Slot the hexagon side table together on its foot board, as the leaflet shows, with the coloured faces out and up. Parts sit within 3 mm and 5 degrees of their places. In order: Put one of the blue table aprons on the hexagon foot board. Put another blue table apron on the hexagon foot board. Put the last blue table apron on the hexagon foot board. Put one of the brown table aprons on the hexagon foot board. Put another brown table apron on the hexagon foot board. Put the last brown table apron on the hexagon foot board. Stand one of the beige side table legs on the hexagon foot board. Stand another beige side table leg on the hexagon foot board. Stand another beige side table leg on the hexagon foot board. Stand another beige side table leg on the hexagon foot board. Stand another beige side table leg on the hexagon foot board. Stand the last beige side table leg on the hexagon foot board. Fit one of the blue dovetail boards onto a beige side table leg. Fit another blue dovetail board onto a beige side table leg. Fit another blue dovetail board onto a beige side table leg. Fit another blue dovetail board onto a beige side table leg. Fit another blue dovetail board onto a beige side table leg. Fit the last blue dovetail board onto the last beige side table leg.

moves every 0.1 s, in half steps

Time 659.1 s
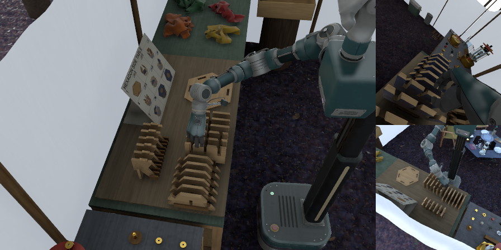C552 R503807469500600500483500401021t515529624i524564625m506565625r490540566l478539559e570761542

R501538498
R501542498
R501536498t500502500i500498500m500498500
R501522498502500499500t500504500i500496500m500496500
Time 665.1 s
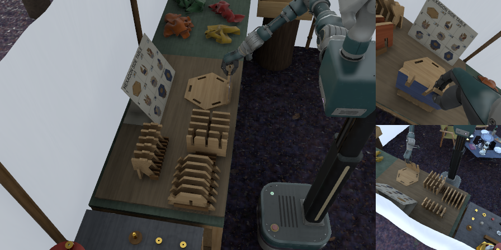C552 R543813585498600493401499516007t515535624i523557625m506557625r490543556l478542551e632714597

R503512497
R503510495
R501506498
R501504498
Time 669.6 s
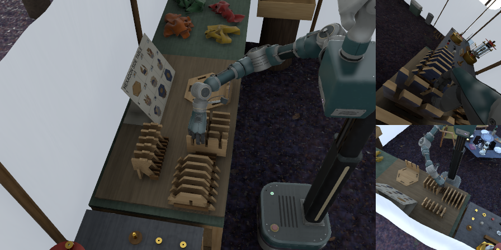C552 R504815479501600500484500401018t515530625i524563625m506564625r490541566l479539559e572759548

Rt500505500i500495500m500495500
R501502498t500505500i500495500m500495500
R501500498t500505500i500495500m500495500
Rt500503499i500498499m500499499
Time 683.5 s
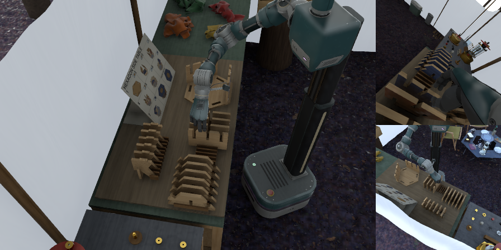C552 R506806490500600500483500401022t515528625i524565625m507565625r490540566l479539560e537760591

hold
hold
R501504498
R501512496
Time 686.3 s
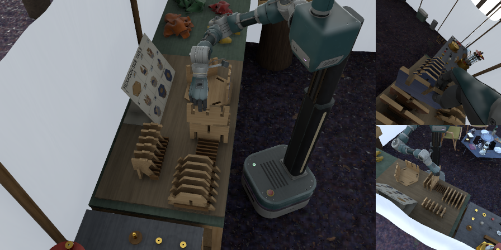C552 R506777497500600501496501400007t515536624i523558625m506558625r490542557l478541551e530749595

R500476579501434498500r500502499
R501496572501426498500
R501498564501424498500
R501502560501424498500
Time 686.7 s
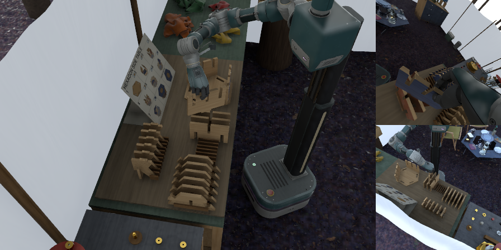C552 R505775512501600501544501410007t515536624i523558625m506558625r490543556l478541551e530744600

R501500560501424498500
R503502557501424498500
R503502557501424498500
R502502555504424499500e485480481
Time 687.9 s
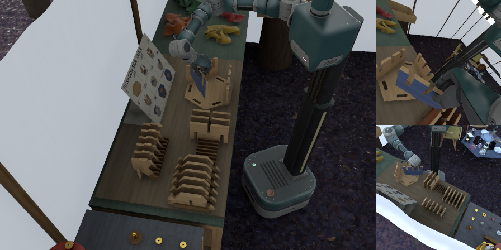C552 R505776547497600504590500544007t515536624i523558625m506558625r490543556l478541551e522719600

R503522565502426501500e504444522
R501550560502436499500e505458517
R502578547502450499500e505494511
R501604529502472499500t501519493e498526492
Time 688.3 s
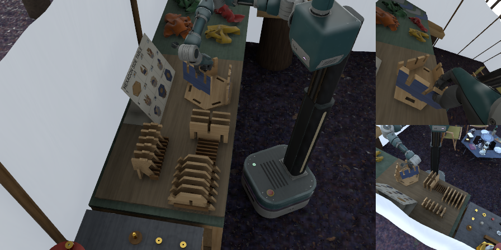C552 R505788559496600504565500576007t515536624i523558625m506558625r490543556l478541551e523711603

R503614510
R504600499
R503572495
R503544497
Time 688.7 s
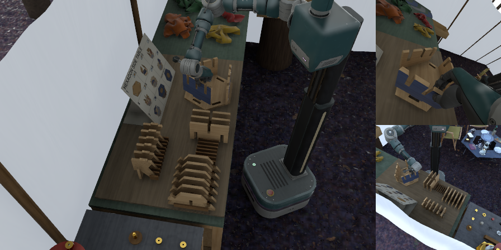C552 R504807559496600504564499577007t514536624i523558625m506558625r490543556l478541551e522720600

R504524499
R504510499
hold
hold
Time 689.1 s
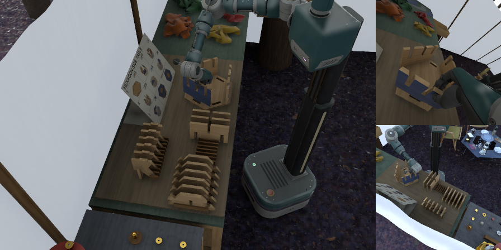C552 R505809559496600504564499577007t514536624i523558625m506558625r490543556l478541551e522722599

hold
hold
R502500499
R500504500
R498508499501500498500
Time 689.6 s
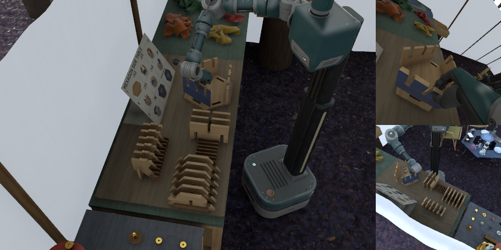C552 R504810559496600504564499577007t514536624i523558625m506558625r490543556l478541551e522722598

R498508499
R498510499
R499510498
R501510498
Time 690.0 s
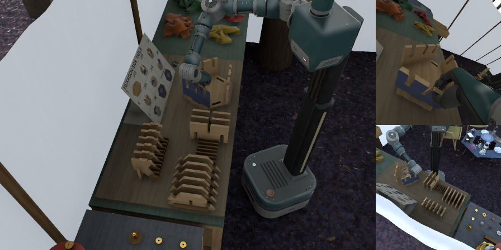C552 R503812559497600504564498577007t514536624i523558625m506558625r490543556l478541551e522724597

R502510499
R502510499
R502510499
R502506499
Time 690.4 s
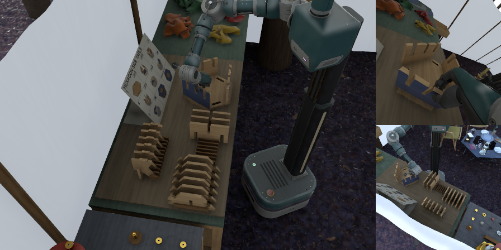C552 R503815559497600504564498577007t514536624i523558625m506558625r490543556l478541551e522725596

R502504499
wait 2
Rt501512496i499494498m500494498
R502498499t500503499i500499499m500499499
R502490499t500499500i500501500m500501500
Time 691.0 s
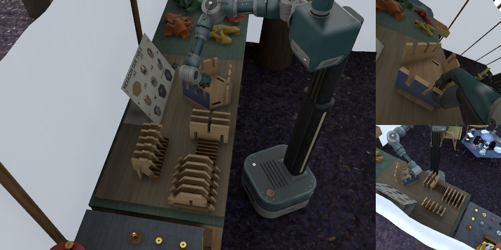C552 R503815559497600504564498577009t514535625i524559625m506559625r490543556l478541551e522725596

R502478499500502500500t500499500i500501500m500501500
R503454497500506500500t500499500i500502500m500502500
R505436495500514500500t500498500i500503500m500502500e500468515
R504428478500536500500t500493500i500506500m500506500r500499502l500499501e497472505
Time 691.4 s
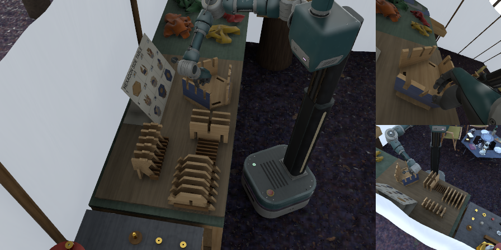C552 R503805559498600505569498572014t514533625i524562625m506562625r490543556l478541551e522722598

R506436461499558498500r500497503l500499504e498482499
R506456445498572499500t501496500r500499505l500499503e495496489
R504474439498574499500t501500500i500499500m500499500r500499503l501499505
R506488436498574501500i500499500m500499500r500500502l501499504
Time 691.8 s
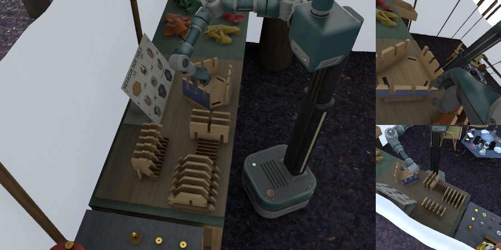C552 R504797548500600504595498532022t515528625i524565625m506565625r490541561l478540556e521719597

R506492438498572501500r500500502l501499504
R507496442498572501500r500500502l500500502
R506498445498574501500r500500502e505508509
R508500446498574501500r500500502l500500501e506506515
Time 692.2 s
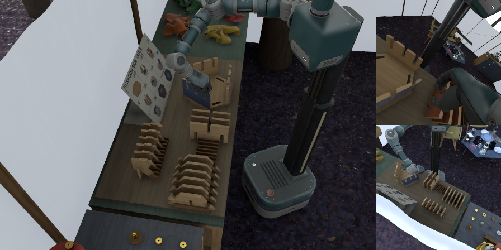C552 R505797536502600503598499481021t515529625i524565625m506565625r490541563l478539559e521722597

R506498445498574501500r500500502e507502519
R508498444496574501500r500500502
R506500447497574503500
R508500446499572502500r500499501
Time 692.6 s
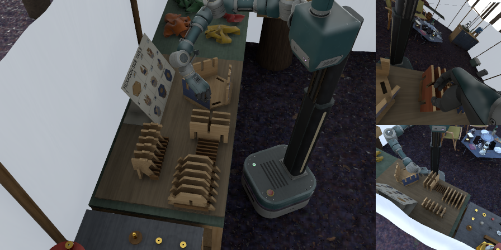C552 R506797525502600501576499435021t515528625i524565625m506565625r490541566l478539560e523723602

R508500444499572502500
R507502440499574502500e507492519
R507504440499574502500e503488512
R508506436499574502500e495480497
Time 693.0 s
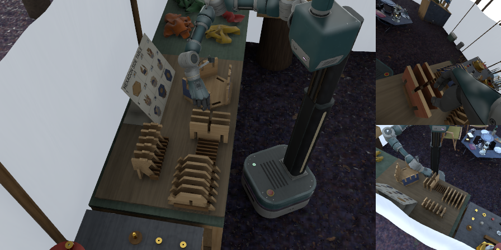C552 R506798514502600501535500406021t515528625i524565625m506565625r490540566l478539560e524722605

R510512435499572502500
R508518438499564502500
R510526444501556502500e486498464
R508530454501544502500e492520469
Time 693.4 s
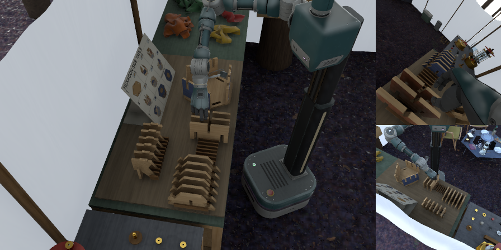C552 R507802502501600501493501400021t515529625i524565625m506565625r490540566l478539560e522718599

R509534471498528501500e496526478
R505526486498514501500e499520488
R503514495
hold
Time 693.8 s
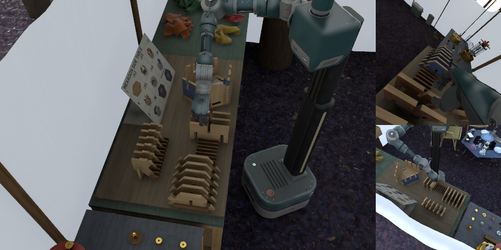C552 R507806499500600500484500401021t515529625i524565625m506565625r490540566l478539560e521722596

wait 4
R504502501
hold
hold
hold
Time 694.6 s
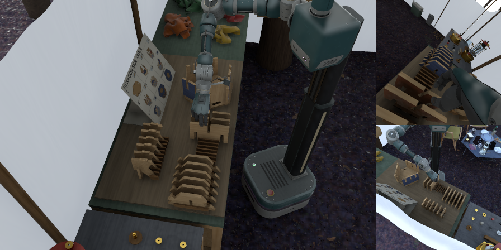C552 R508807499500600500484500401021t515529625i524565625m506565625r490540566l478539560e521722596

R504504499
R502512499
R501526498502502499500
R501534498
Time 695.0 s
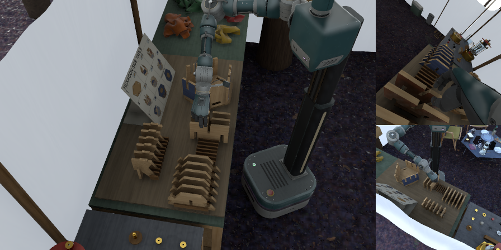C552 R507810499501600500483501401021t515529625i524565625m506565625r490540566l478539560e521724596

R503536497
R504530499t500504500i500497500m500497500
R502518499t500506500i500495500m500495500
R502510499t500506500i500495500m500495500
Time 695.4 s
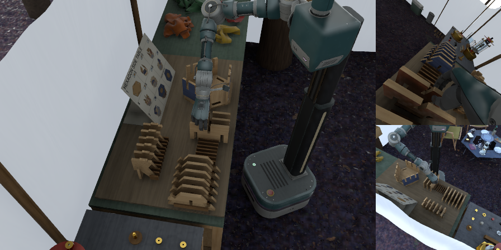C552 R507816499501600501483501401013t515533625i524561625m506561626r490540566l478539560e522727594

Rt500506500i500495500m500494500
Rt500506500i500495500m500494500
Rt500502499i500499499m500499499
Rt501510496i499497498m500497497r500500499l501500499
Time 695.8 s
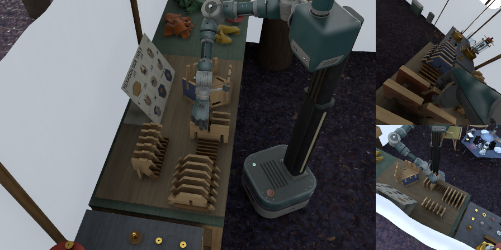C552 R507816499501600501483501401009t515534625i524559625m507559626r490540566l478539560e522728594

Rt502517493i499494497m499494496r500500497l501500497
R504496499t502520493i498491497m499491496
R504488499t502518493r500500497l501500497
R504474499r500500497
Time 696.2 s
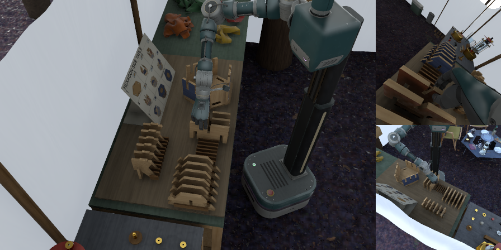C552 R507815499501600501483501401007t515537624i523559625m506559625r490540562l479539556e522727594

R503460497r500500497l501500498
R504440499r500500497l500500498
R504416499e496450516
R504394499t501517494r500501497l500501498
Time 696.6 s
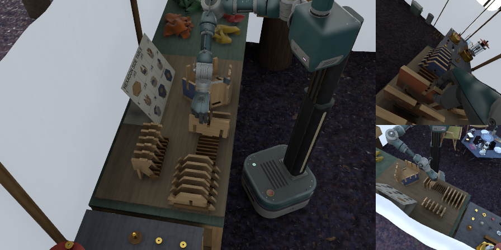C552 R507802499500600500483500402007t515537624i523559625m506558625r490540559l479539554e521721597

R504380499
R501382518502496499500
R491394550502488499500r499501499l500501499
R484424581500476500500
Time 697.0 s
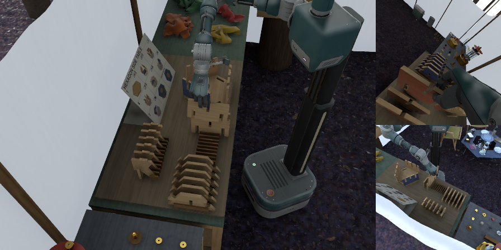C552 R506779506500600501488501401007t515537624i523559625m506558625r490541557l479541552e523710605

R480460596499460498500e538512573
R480486603501448498500r500501499l500501499e534528559
R477498606501436498500
R477500606501430498500
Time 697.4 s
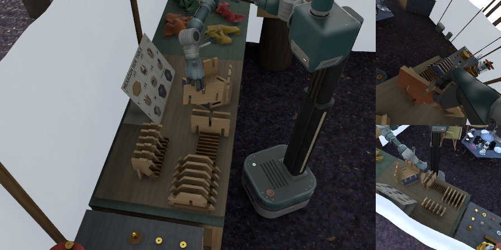C552 R501776527501600501525501403007t515537624i523559625m506558625r490542556l478542551e530713618

R478500605501426496500r500502499
R480500603503426495500e499502498
R480500603503426497500
R480500603504426499500
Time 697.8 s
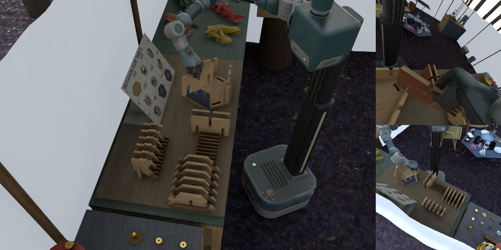C552 R497776547502600502569500428007t515537624i523559625m506558625r490543556l478542551e531714619

R479502607506426498500e490498484
R478502611506428498500e490492486
R477506614506432498500e493490489
R478512611506440498500e499496496
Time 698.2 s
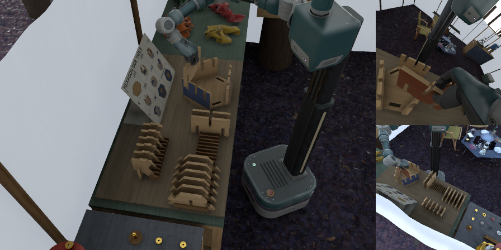C552 R492777570502600504595499468007t515537624i523559625m506558625r490543555l478542551e530713618

R483518591504458501500e498502499
R490524565504476501500e498506499
R495522535504490501500
R500516515
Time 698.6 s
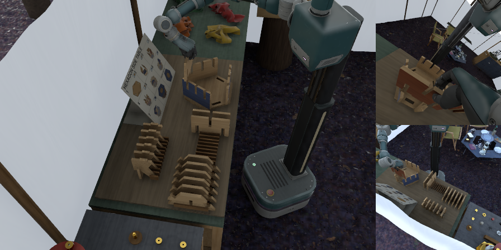C552 R489781581501600505599500483007t515537624i523559625m506558625r490543555l478542551e531713618

R502510501
hold
hold
hold
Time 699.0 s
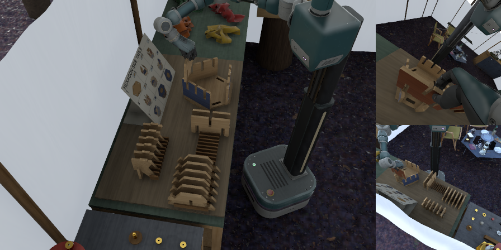C552 R489782582501600506599500483007t515537624i523559625m506558625r490543555l478542551e531714618

hold
R502502499502498499500
R501506498501496498500
R501508498503496495500
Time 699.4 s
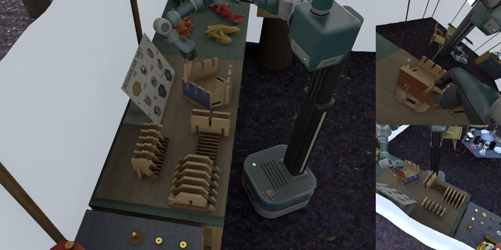C552 R489783582502600506599499485007t515537624i523559625m506558625r490543555l478542551e530714617

R501508498503496495500
R502510499503496497500
R504512499
R504510499
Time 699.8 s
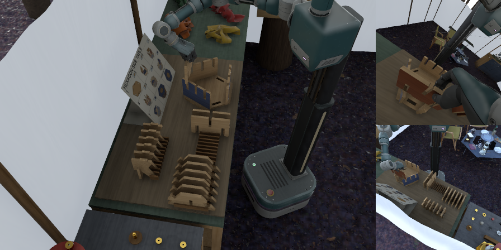C552 R489785582504600508599497487007t515537624i523559625m506558625r490543555l478542551e529715615

R504510499
R502510499
R504508499
R503506497
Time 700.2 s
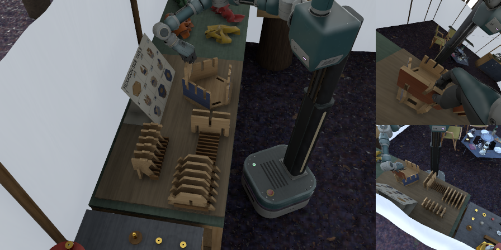C552 R489788582504600508599497487007t515537624i523559625m506558625r490543555l478542551e529717614

Rt500517494i499490497
hold
R504498499
hold
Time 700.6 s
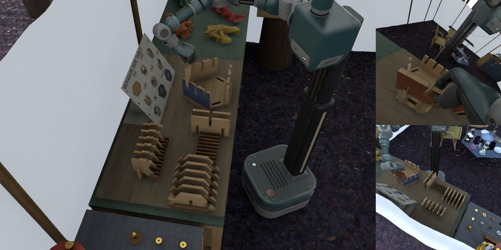C552 R489788582504600508599497487007t514536624i524558625m506558625r490543555l478542551e529717614

hold
R504504499
R504512499502502499500
R504526499502506501500
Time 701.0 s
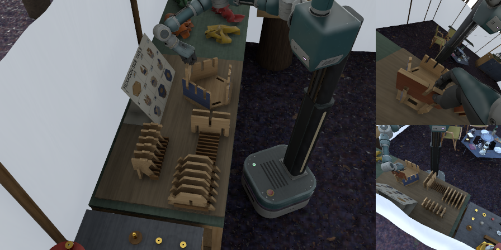C552 R489790582504600508599497486007t514536624i524558625m506558625r490543555l478542551e528717614

R503538497502508501500
R504546499502506501500
R504550499
R504550499
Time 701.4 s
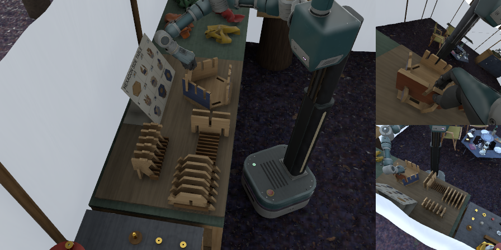C552 R489800582504599510598498482007t514536624i524558625m506558625r490543555l478542551e528722612

R503550497e495520481
R504548499e492520479
R502546499e494522477
R504540499
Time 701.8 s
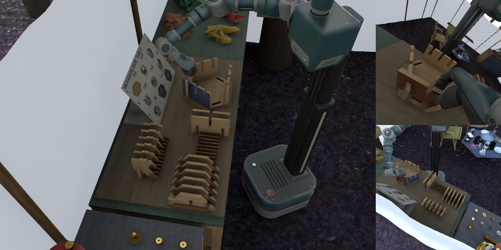C552 R489810582504599509598498482007t514536624i524558625m506558625r490543555l478542551e527726609

R504534499
R503524497t502518493i498491496m500492497
R504516499
R502510499
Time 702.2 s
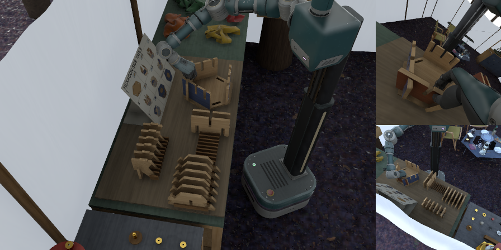C552 R489815582504599509598498482007t514536624i523558625m507558625r490543555l478542551e527729606

R504506499
R503502497
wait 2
Rt501509497i499495498m500496498
R504498499t500499500i500500501m500499500
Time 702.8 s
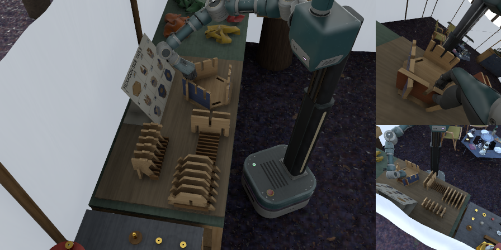C552 R489815582504599509598498482008t515536624i523558625m507559625r490543555l478542551e527730606

R504490499i500501500m500501500
R504476501t500499500i500502500m500502500
R502450499t500499500i500502500m500502500
R502424499t500498500i500503500m500503500
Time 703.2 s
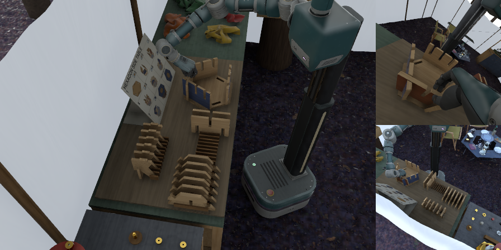C552 R489809582504599509598498483012t514533624i524561626m507561625r490543555l478542551e527727608

R504398499t500494500i500506500m500506500r500498504l500499503e506450531
R504390501e508446531
R504406499t501496500r500498507l501498506
R504438499r500500504l500499503
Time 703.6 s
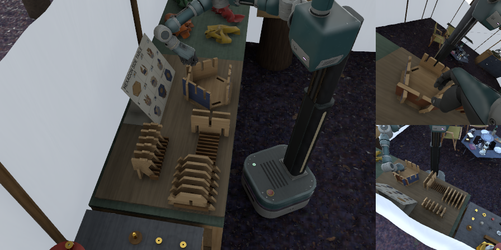C552 R489790582503600509598498483023t515528624i524566625m507566625r490541562l478540556e529718614

R503470497r500500504l500500503
Rl500500502
Rm499500500r500500502
hold
Rr500499501l501500501
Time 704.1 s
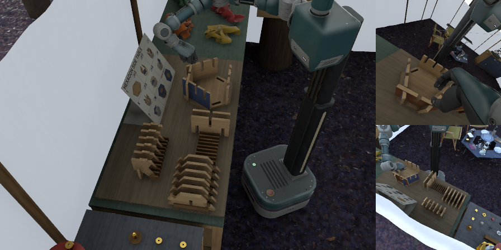C552 R489788582504599509598498482024t515528624i524566625m506567625r490541565l478540559e529717615

Rr500499501
B499504500
Rl500499501 B495514500
B489528501
R507494494 B482542502
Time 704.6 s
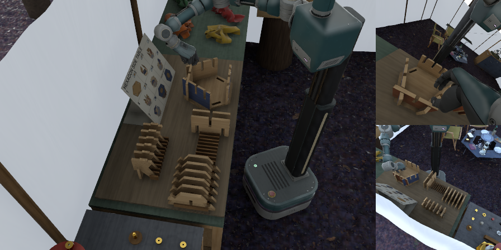C552 R492788579504599509598497482024t515528624i524566625m506567625r490540566l479539560e532717611

B478552502
B476558502
B477558502
B479554502
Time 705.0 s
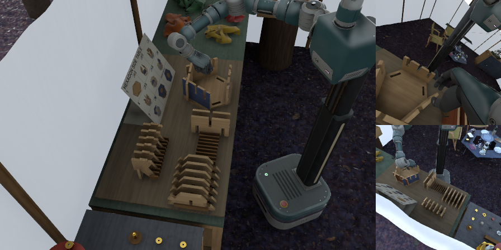C552 R509787559504599510599498483024t515528624i524566625m506567625r490540566l479539560e548716593

B482544501
B487532501
B493516500
hold
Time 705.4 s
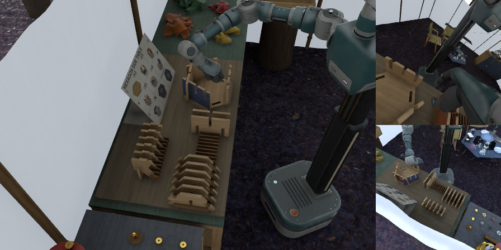C552 R519787547504599510599498483024t515528624i524566625m506567625r490540566l479539560e558717581

hold
hold
hold
hold
